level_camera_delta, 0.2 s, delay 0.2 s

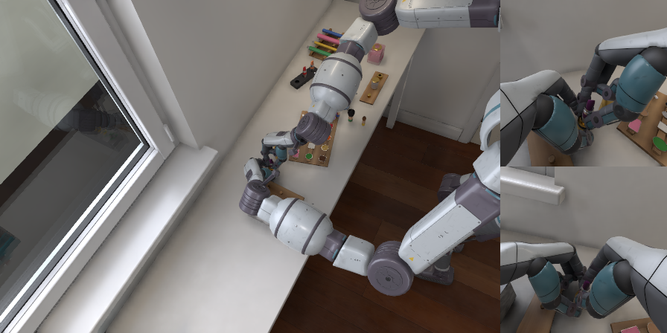R -96 1221 748, -23 94 -24, -75 -1 66, 0, tips 22 44 152, 24 73 154, 9 56 79. L -100 1255 744, 50 75 43, 67 -1 -75, 10, tips 22 -37 153, 24 -79 155, 9 -55 79. Base. Camera 1275, -12 85 52, 99 14 0

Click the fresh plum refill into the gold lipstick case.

R499516501500500499500t506543478i509456475m500500500 L500502500500500500490t501483495i502518495m500500500 B500500500
